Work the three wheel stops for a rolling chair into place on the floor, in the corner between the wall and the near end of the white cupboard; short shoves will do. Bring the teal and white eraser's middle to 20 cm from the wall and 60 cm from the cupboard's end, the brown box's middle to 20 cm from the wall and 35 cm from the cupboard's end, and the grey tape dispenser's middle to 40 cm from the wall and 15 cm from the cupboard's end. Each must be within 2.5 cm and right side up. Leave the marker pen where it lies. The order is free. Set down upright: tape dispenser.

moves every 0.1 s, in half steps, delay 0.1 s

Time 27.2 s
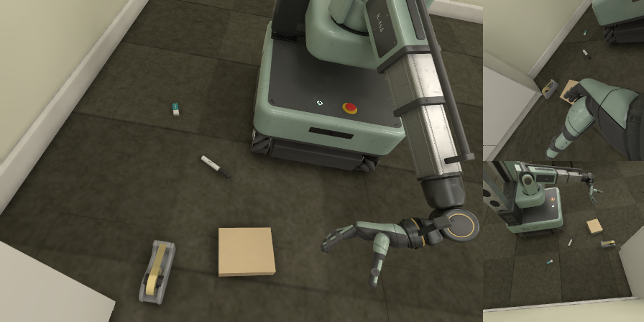C554 R576644291436534431442538572096t515488623i521606624m504606625r487607622e621610329

hold
R500504500
R500518500e500520500
R500538500e500538500
R500556500e500556500
R500562500e500562500
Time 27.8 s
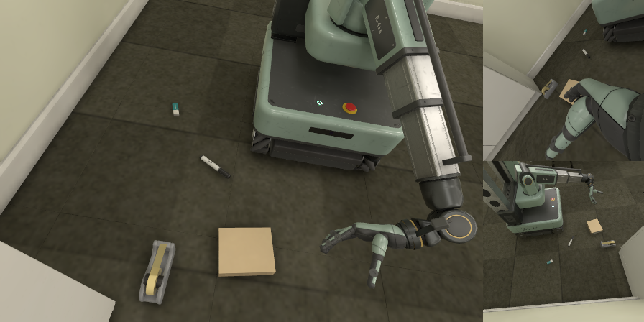C554 R576646291436534431442538572096t515488623i521606624m504606625r487607622e621612329

R500562500e500562500
R500550500e500552500
R500532500e500534500
hold
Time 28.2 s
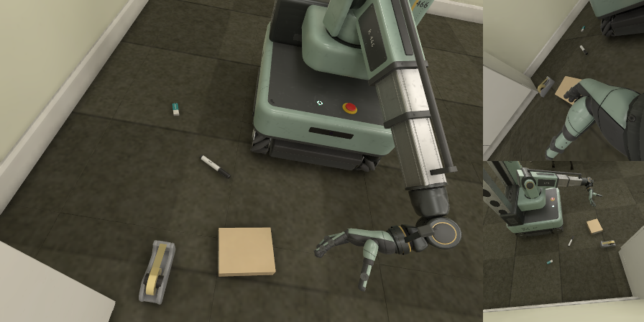C554 R576656291436533431442538572096t515488623i521606624m504606625r487607622e621622329

hold
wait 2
Ri500501500
Rt500495498i500507497m500503498r500501499
Rt499487494i500514493m500511494r500507496
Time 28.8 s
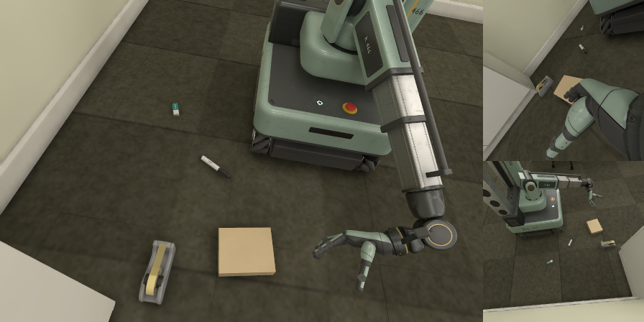C554 R576658291436534431442538572096t515488623i521606624m504606625r487607622e621624329

Rt499481488i500520487m500517489r500511493
Rt500482487i500519486m500516488r500519487
Rt500488489i500512489m500511491r500514490
Ri500506493m500508493r500509493
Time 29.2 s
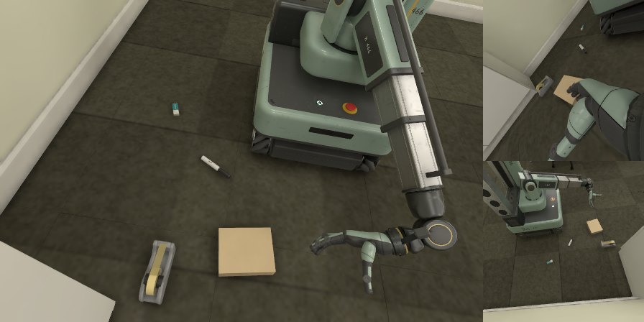C554 R576658291436534431442538572096t514469612i521624614m504622615r487619614e621624329

Rt500498497i500502497r500506495
hold
R491506504502502500500
R468518511509508496500
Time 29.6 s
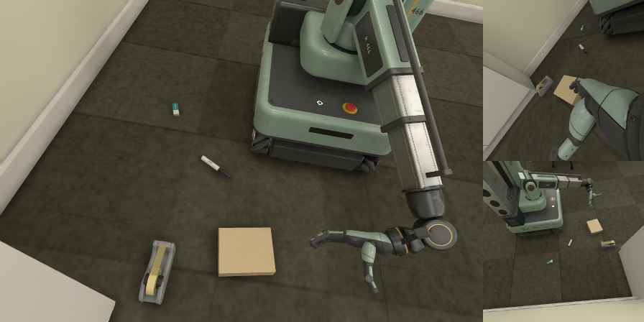C554 R576658291436534431442538572096t515464606i521630607m504630608r487630605e621624329

R443532521517516492500
R430538525526520488500
R428540528532522485500
R428538526535524480500
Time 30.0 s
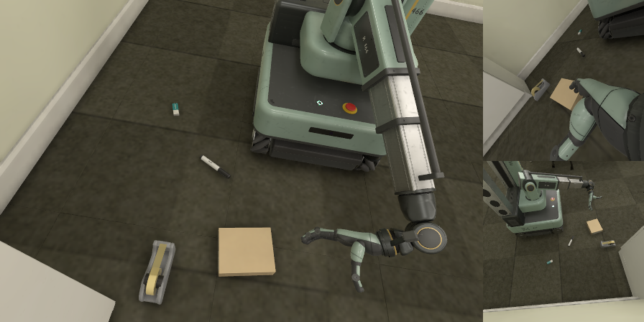C554 R569662294433540438448534578096t515464606i521630607m504630608r487631605e616626327

R428536526534524478500
R430536525531524475500
R430536525531524473500
R429536523531524471500
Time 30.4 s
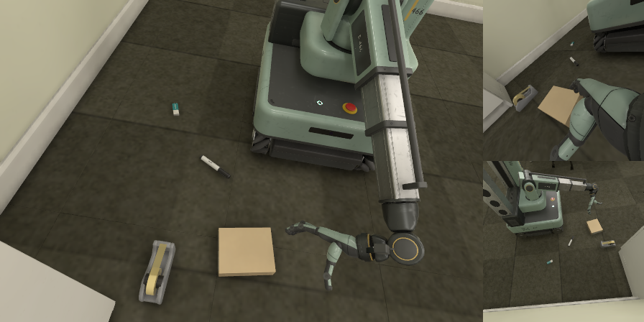C554 R556670300432560457463523590096t515464606i521630607m504630608r487631605e600626319

R427536524531522471500
R427536524528522469500
R429536523526522468500
R429536523525522466500
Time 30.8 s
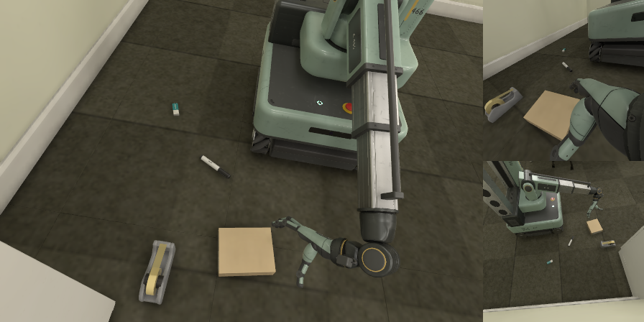C554 R547676304438574474476514596096t515464606i521630607m504630608r487631605e589627314

R429536523523520466500
R426538526520520469500
R430536525517518474500
R445530520510514481500
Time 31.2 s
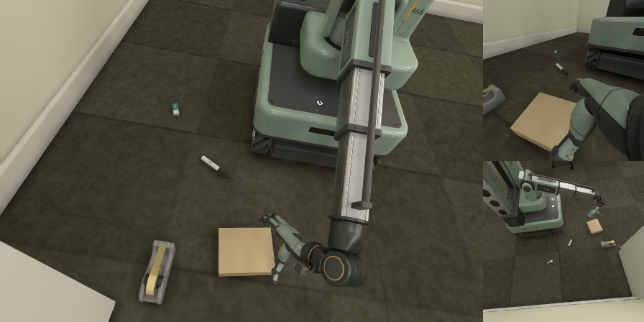C554 R536682308451587491489504599096t515464606i521630607m504630608r487631605e571629309

R464518514
R483508506503504495500
hold
hold
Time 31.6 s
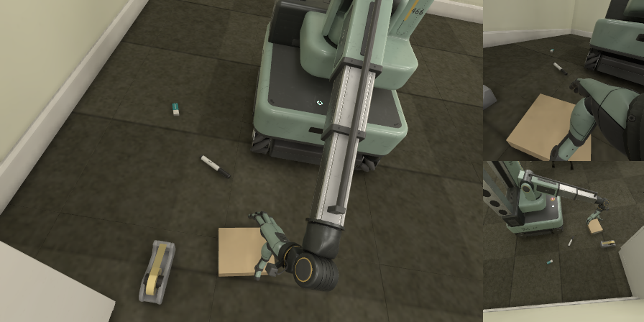C554 R529686311458591498496500600096t515464606i521630607m504630608r487631605e560632307

R500500500
hold
R500502500
R496516499
R490538500
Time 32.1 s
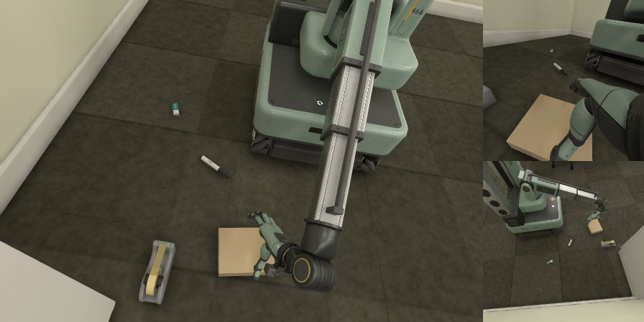C554 R529686311458591498496500600096t515464606i521630607m504630608r487631605e560632307

R486552501
R486556501
R490546502
R494532499
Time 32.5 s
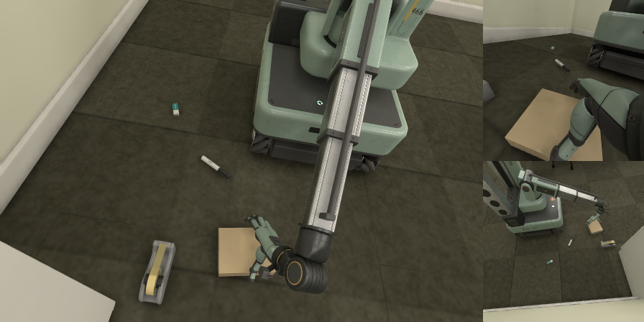C554 R527694312458591498496500600096t515464606i521630607m504630608r487631605e559638307

R496518501
R498508500
hold
hold
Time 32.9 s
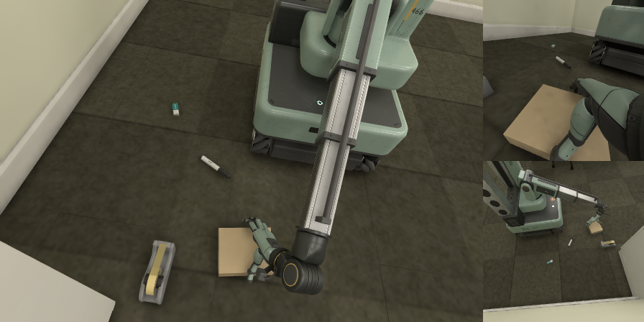C554 R526697312458591498496500600096t515464606i521630607m504630608r487631605e558642307

Rt500501501i500499501m500499501r500499501
Rt500504504i500496504m500496504r500495504
Rt500507507i500492507m500492507r500492507
Rt500510508i500490508m500490508r500490508
Rt500500501i500489508m500489508r500489508
Rt500496496i500489508m500489508r500494504
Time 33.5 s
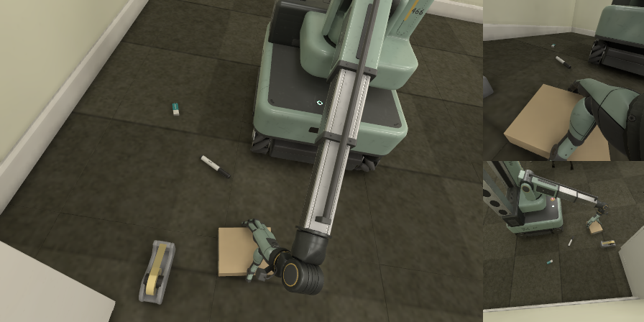C554 R526697311458591498496500600096t515468611i521622614m504623615r487623611e558642307

Rt500500499i500499500m500501499r500499500
Rt500506503i500498499m500501497r500498501
Rt500508505i500498499m500502497
Rt499506505i500496502m500499501r500499500
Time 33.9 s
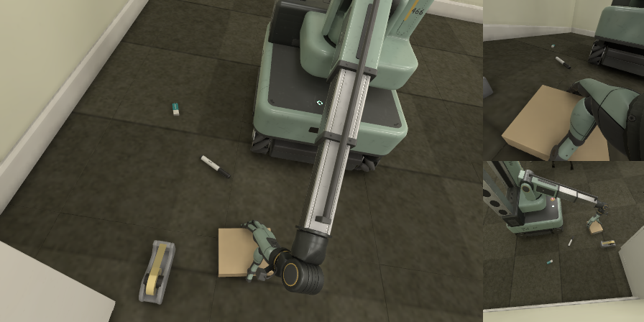C554 R526697312458591498496500600096t516467610i521618616m504618618r488620614e558642307

Ri500495503r500498501
Rt498503502
Rr500499501
Rt498502501i499494503m500498501r500498501
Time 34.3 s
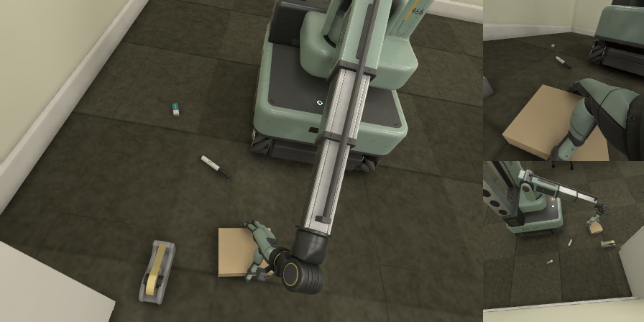C554 R526697312458591498496500600096t516470613i522617617m504618618r488619614e558642307

hold
R495502503t499502501i499492504r500496502
R485502514
R469502525t498503502i500491504m500497501
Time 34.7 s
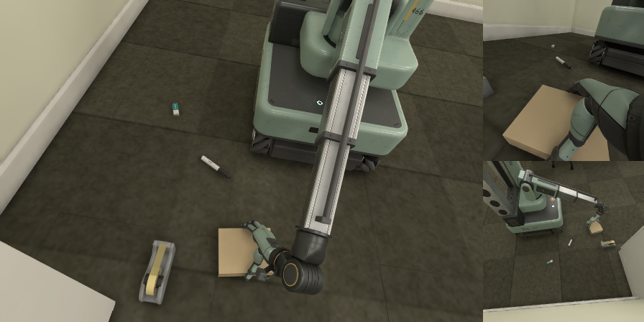C554 R526697312458591498496500600096t516472614i521617617m504617619r488619614e558642307

R450502542500498500500
R434502553t499503502i500489504r501496502
R424502564500496500500
R415502570500496502500t498504501i500488504m500496500
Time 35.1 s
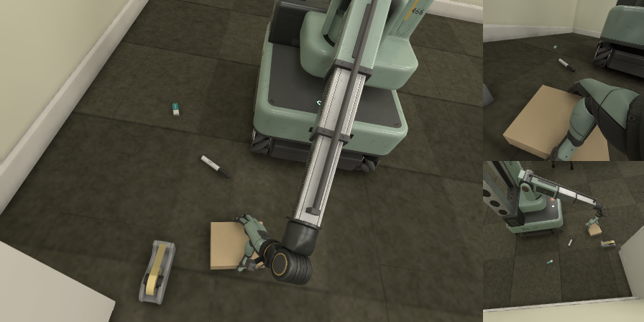C554 R519697318458591498495500600096t516473615i521616618m504616619r488618615e553642311

R411502572500494502500
R409502573500492500500t497504502i500487505m500496501r500496502
R410502575500490500500
R410502575500490500500
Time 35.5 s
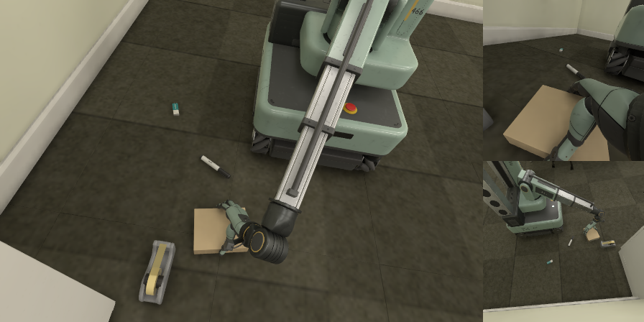C554 R505697329458591497492500600096t516474616i521616618m504616619r488618615e542641322

R409502573500490500500
R407502571500490502500t498504501i500486505r501495502
R405502570500490502500
R402502566500490502500
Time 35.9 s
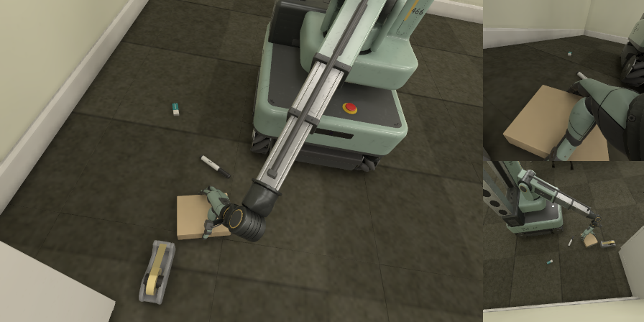C554 R491697340459591495487500599096t516475616i521616618m504616619r488617615e532641334

R401502562498490500500
R400502558498490500500
R398502557498490500500
R395502553500490500500
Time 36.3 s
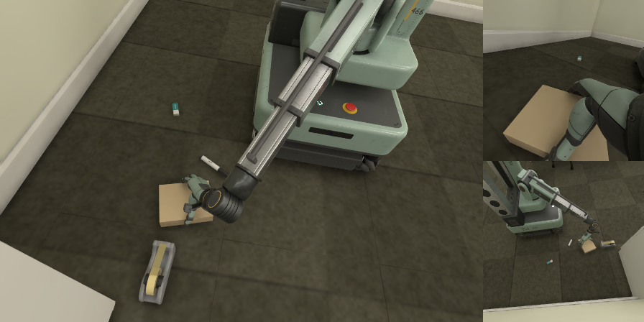C554 R477697350459591493482500598096t517475616i521616618m504616619r488617615e521641344

R394502550498490500500
R391502546498490500500m501495502r500496502
R390502542498490502500
R390502538498490502500
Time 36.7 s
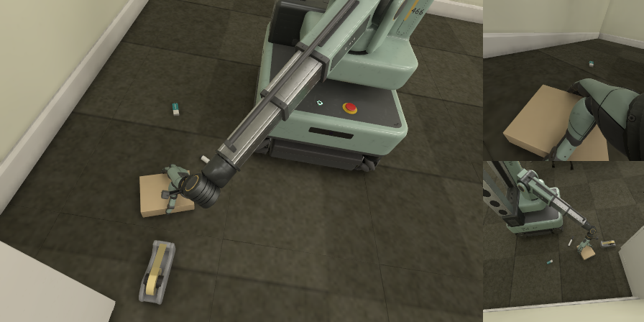C554 R461697357460591490477500597096t517475616i521616618m504616619r488617615e508641352

R389502536498490500500
R388502532498490500500
R386502531498490500500
R385502527498488500500
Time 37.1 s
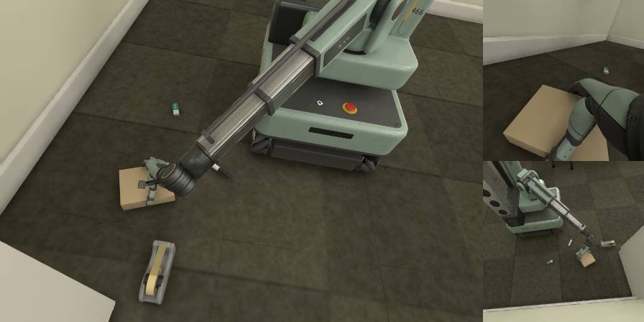C554 R444697363460591489472500596096t517475616i521616618m504616620r488617615e494641357

R384502523498488500500
R384502521498488500500
R383504519498490500500
R386504521498492500500t496504501i500487505r501495502
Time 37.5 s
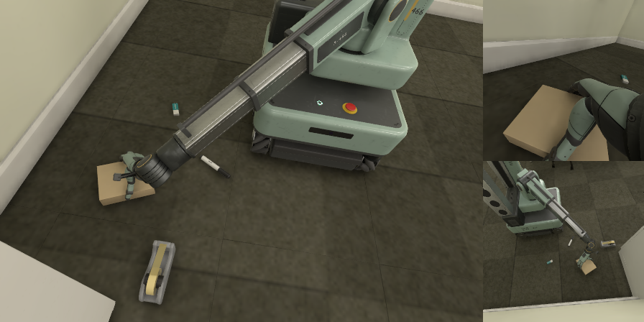C554 R424697367461591486466500594096t517475616i521616618m504616620r488617615e475642363

R385504519498492500500
R390502520
R397502516
R411504515
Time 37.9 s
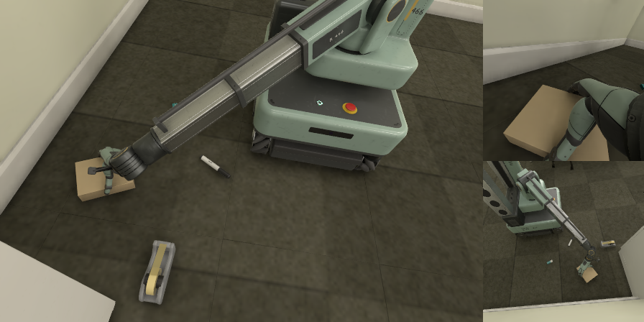C554 R409697370461591485463500593096t516476616i521616618m504616620r488617615e463642365

R427504512498498500500
R445504510
R464502506
hold
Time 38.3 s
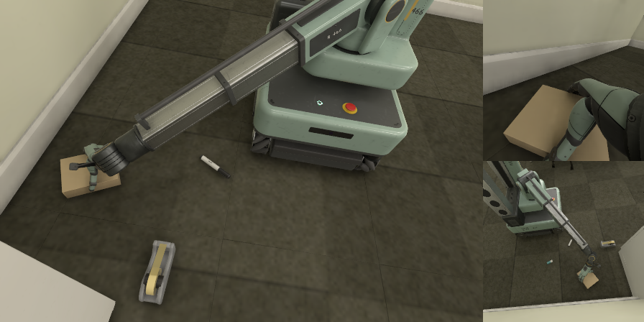C554 R398697372461591485463500593096t516476616i521616618m504616620r488618615e451643367

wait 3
R496504499t500504501i500488504m500495501
Rt499501501i500495502m500498501r500498501
Rt499500500i500501500m500501500r500501500
R498500500t498499500
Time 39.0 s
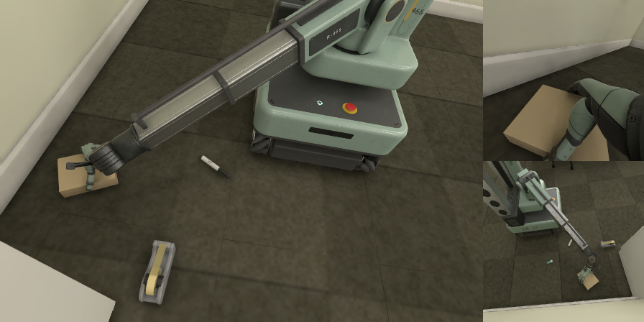C554 R397697372461591485463500593096t517476616i521617617m504617619r488618614e450643367

R502484502t497499499i500499500m500500499r500500499
R505466505t499499499i500499500m500500499r500499500
R505464505t500498498i500501499m500502498r500501498
Rt500494495i500505495m500507494r500506496
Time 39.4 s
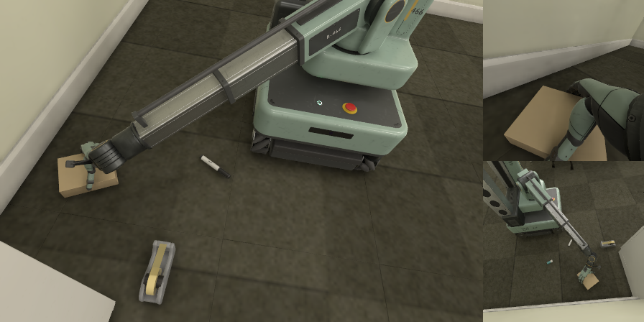C554 R397695373461591484462500593096t515474615i521619616m504618618r488620613e451642367

Rt500492493i500509493m500510492r500509493
Rt499492492i500509492m500510492r500509493
Rm500506495
Rt500498498
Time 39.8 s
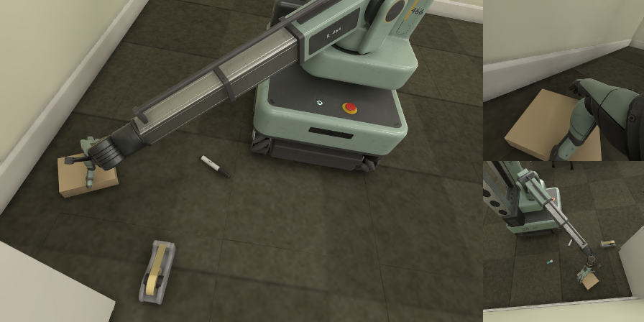C554 R398693373461591484462500593096t515465607i522628608m504629610r488629606e451639368

R510484492500498500500t500505505i500495505m500494505r500495504
R526458480500494502500t500509508i500491508m500490508r500491508
R550442456498486500500t500511509i500488509m500488509r500489509
R573448431498474498500t500510507i500488508m500489508r500489508
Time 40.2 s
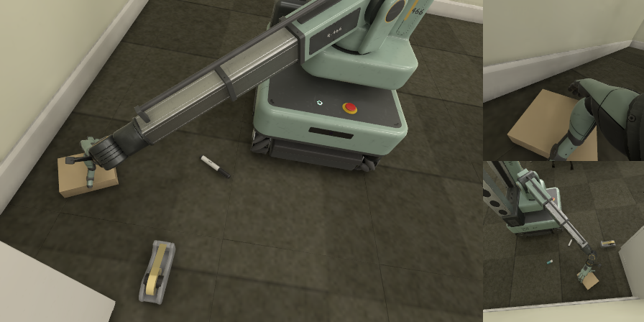C554 R400689371461591483461500592096t515470612i521623613m504623615r488624611e453637367

R591464409497462497500t500507504i500489507m500489507r500489507
R599476399497456497500t500505503i500489507m500489507r500489507
R602482394497452497500t500504502i500489506m500489505r500489505
R602484394497450497500t500505503i500489504m500489502r500489503
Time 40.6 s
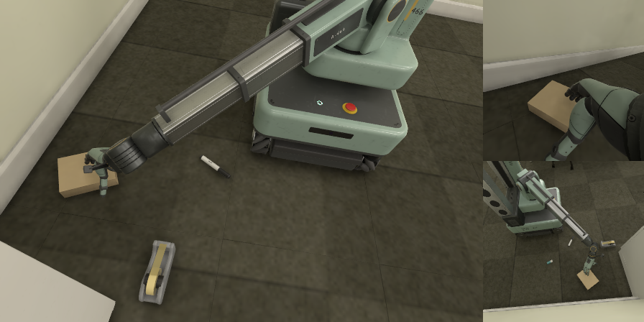C554 R413683357466591475444502583096t515480619i521609623m504609624r488610620e466630362

R603486392499448496500t500507504i500490502m500495501r500489501
R603486392500448498500t500508504i500497501m500496500r500495500
R603486392500448498500t500509503i500498500m500496500r500497500
R601486392500450500500t500507502
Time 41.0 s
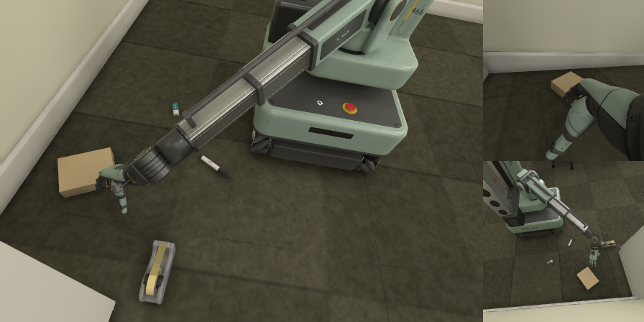C554 R430681339476591467423503564096t515487623i521600626m504601625r488599622e482627357

R601484392500450500500t500503501
R603484390498450502500t500504500
R601484392498450502500t500504501
R600486394499452504500t500509502i500497501m500498500
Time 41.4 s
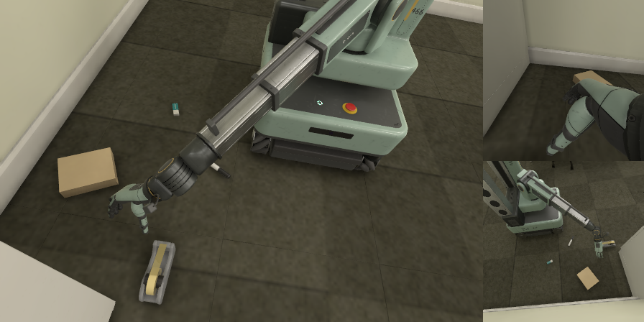C554 R446679322485591462409503541088t515494625i521597626m504598625r488598622e495625350

R595488400499456504500t500501500i499500500m500499500
R590488405499462504500t500504500i500498500m500499500
R573490423498472502500t500509500i500495500m500497500
R550492446t500497499i500501499m500501500
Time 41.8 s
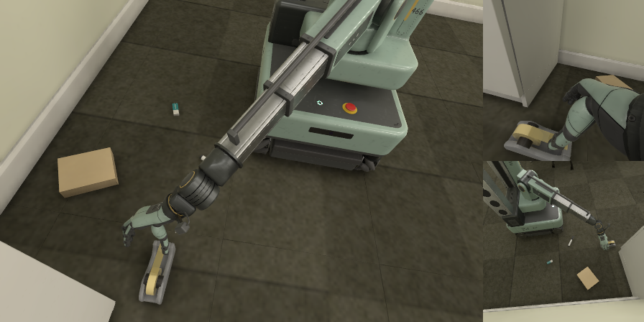C554 R461677305493591459402500518081t515500625i521595626m504596625r488598622e507624343

R528494469498492500500t500495499
hold
hold
hold
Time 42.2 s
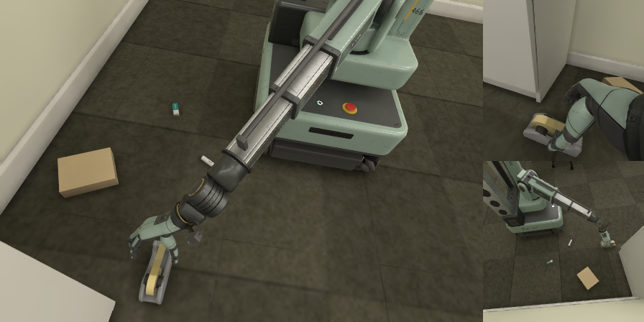C554 R466676300494591458401500513085t515497625i521597625m504597625r488598622e511623339

R500500500
hold
R500504498
R501526494
R499552486
R498574480500498500500
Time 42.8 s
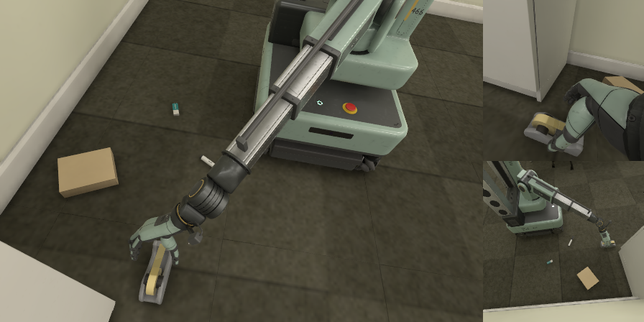C554 R466678299494591458401500513085t515497624i521597625m504597625r488598622e511624339

R497582478
R498580480
R499570484
R499552488
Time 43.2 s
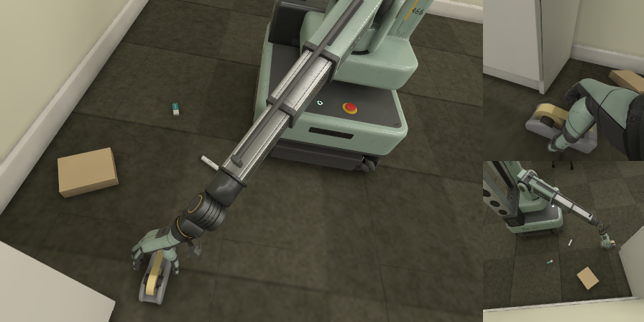C554 R466691296495590458401500512085t515497624i521597625m504597625r488598622e510635336

R500532492
R499516496
hold
hold
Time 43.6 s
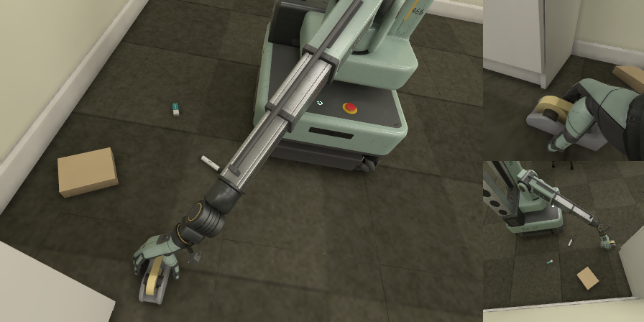C554 R466696295495590458401500512085t515497624i521597625m504597625r488598622e510641334

hold
Rt500501500i500497500m500498500r500499500
Rt500505500i500493500m500495500r500495500
Rt500508500i500491500m500491500r500492500
Rt500510500i500490500m500490500r499490500
Rt500511500i500489500m500489500r499489500
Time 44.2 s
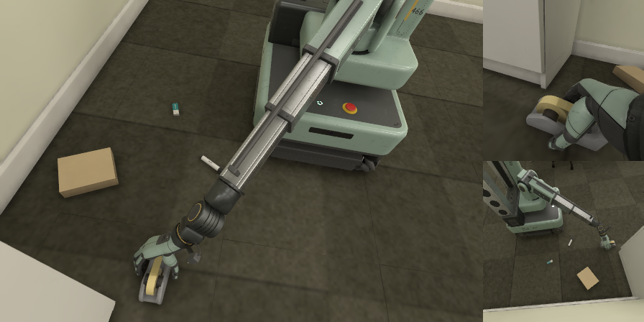C554 R466697295495590458401500512075t515501625i521590625m504592625r488593622e510641334

Rt500511500i500489500m500489500r500489500
Rt500510500i500489500m500489500r500489500
Rt500505500i500501500m499500500r500489500
Rt500509499i500495500m500498499r500499500
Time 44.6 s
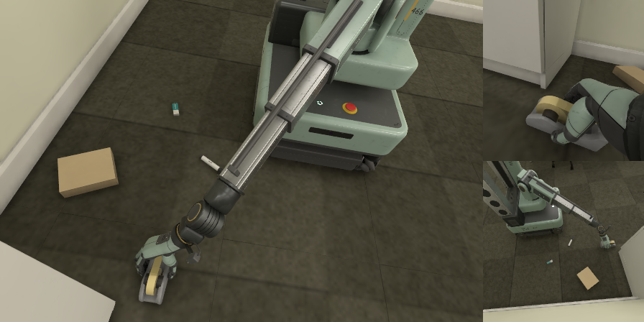C554 R466697295495590458401500512054t515511625i521581625m504581626r487581622e510641334

Rt501521497i500490499m500496499r500498499
R502498500t501530494i500484498m500492498r501496499
R500486500r501496499
R500474500t501530493i499482497m500490498
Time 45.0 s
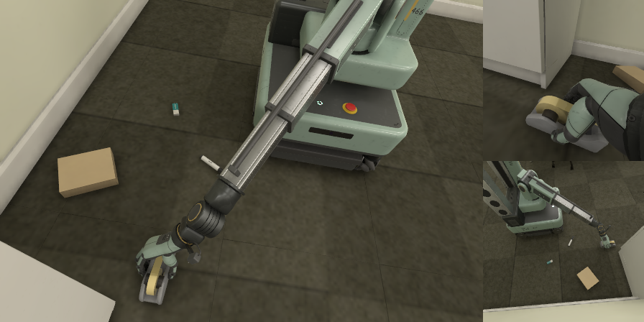C554 R466697295495590458401500512053t516513625i521580625m504581625r487580622e510641334

R500458500
R500450500
R500454502i500482497
hold
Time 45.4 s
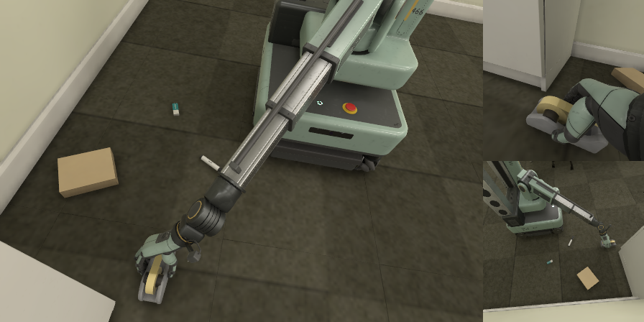C554 R466692295495591458401500512052t515513624i520580625m504580625r488580621e510636334

hold
hold
hold
R477496517500504500500
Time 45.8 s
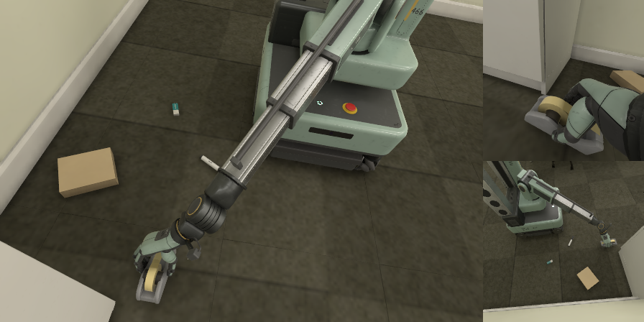C554 R466689295495590458401500512052t515513624i521580625m504580625r488580621e510635335

R454496534500508500500
R428494554500514500500
R414494566502518500500
R405494572502522500500
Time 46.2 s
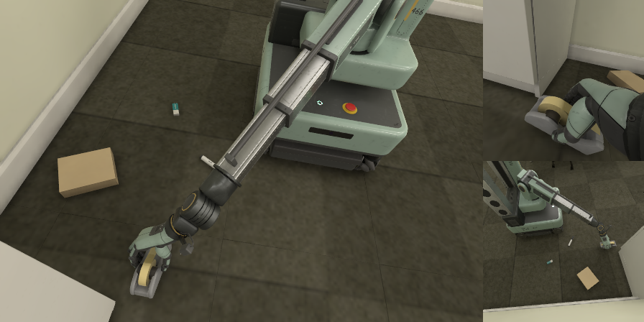C554 R460689299493590458401500516052t515513624i521580625m504580625r488580621e506635337

R405500572502524500500
R415512563500520500500
R433524551
R458534534
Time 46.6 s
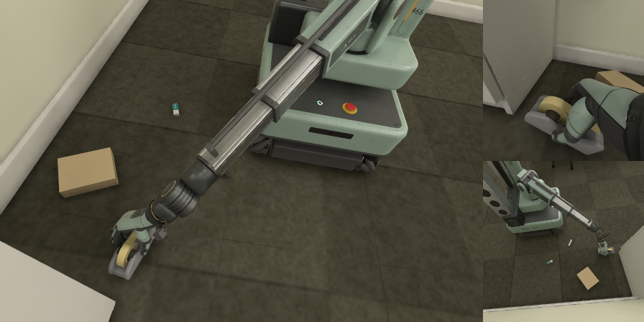C554 R446690310489591459404501527052t515513624i521580625m504580625r488580621e495635343

R478536519
R491528508
hold
Rm501493499r499498500
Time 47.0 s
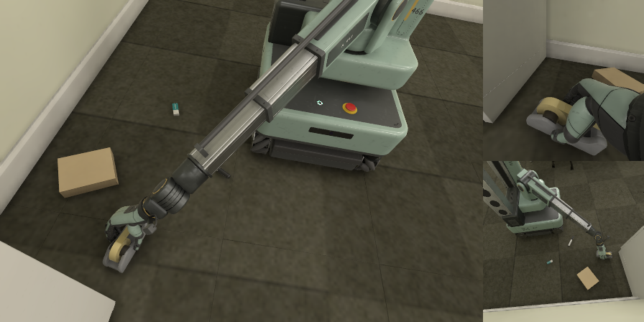C554 R440695314488591460404500529052t516512624i521579625m504579624r488579621e490640346

hold
hold
R498508500t500516498i500492499m500497500r500499500
Rt499500500i499500500m499500500r501500500
Rt500499500i500501500r501501500
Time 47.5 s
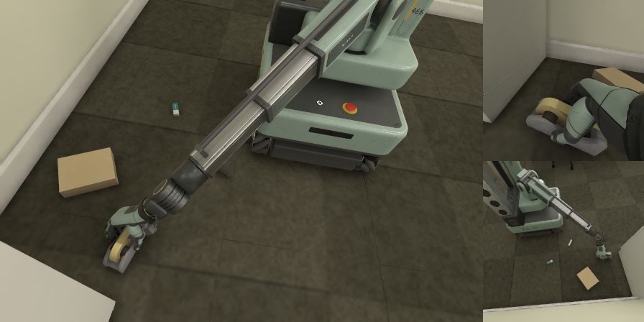C554 R440695314488591460404500530053t516511624i521579625m505579624r487578621e490641346

Rm500501500
R502502500t500501500i500501500m500501500r500502500
R502498500t500501500i500502500m500502500r500502500
R502496500t500496500i500505500m500505500r500505500
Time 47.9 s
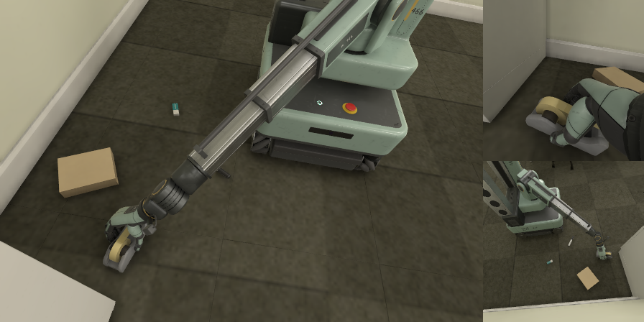C554 R440696315488591460404500530057t516509624i521581625m504580624r488580621e490641346

R500488500t499493500i500508500m500509501r500508500
R501458504t499492500i500510500m500511501r500511500
R502422508t499492500i500511500m500512500r500512500
R505386513499500504500t500493500i500509500m500509500r500510500
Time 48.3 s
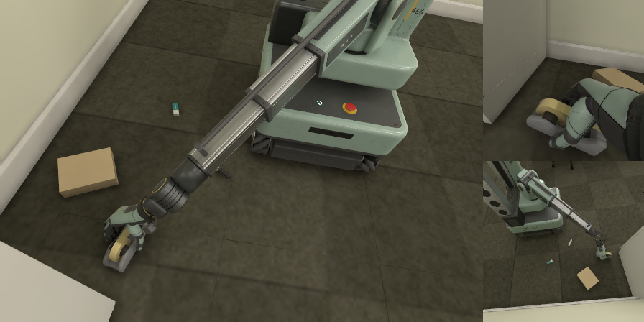C554 R440693315488591459404501530074t515502624i521590625m504591625r488590621e490640346

R506364517498496509500t500496500i500505500m500505500
R507358525498488519500
R510362535500480527500
R513384548503472534500
